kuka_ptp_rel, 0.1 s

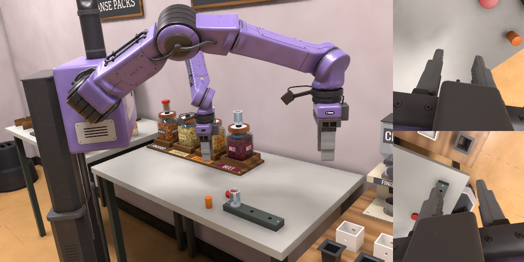R joints 128 26 19 65 -10 -82 44, 616 -360 262, 0 0 -100, -28 -96 0, 51. L joints 122 12 46 118 -57 -55 84, 368 40 128, 0 1 -100, -29 -96 -1, 44. Torso joints 800. Base. Camera 264 -1122 593, 6 95 -30, 99 -9 -9

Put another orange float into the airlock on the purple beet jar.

R: PTP_REL {A1 -0.11, A2 0.00, A3 0.00, A4 0.00, A5 -0.06, A6 0.13, A7 -0.04}
L: PTP_REL {A1 -2.20, A2 -4.03, A3 0.75, A4 -3.25, A5 -0.07, A6 0.21, A7 1.67}
SET_torso({t1 1.0})
